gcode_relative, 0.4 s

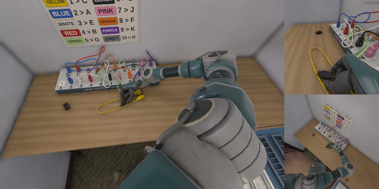R 452 -261 15, -18 53 -83, 95 32 0, 7, tips 15 32 125, 15 65 126, 6 44 74, -10 40 66, -21 39 60. Base. Head -45 57. Camera 102 -55 696, 38 -38 -84, -71 -71 0

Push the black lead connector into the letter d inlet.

G91 G1 X-1.6 Y4.4 Z-0.1 A1.6 B0.1 C-2.0 S0.0
M100 (thumb) 2.1 16.4 -6.0
M100 (index) 3.0 -16.8 -6.0
M100 (middle) 0.6 -0.1 -2.1
M100 (ring) 0.1 -0.2 -1.7
M100 (little) 0.4 0.0 -2.1
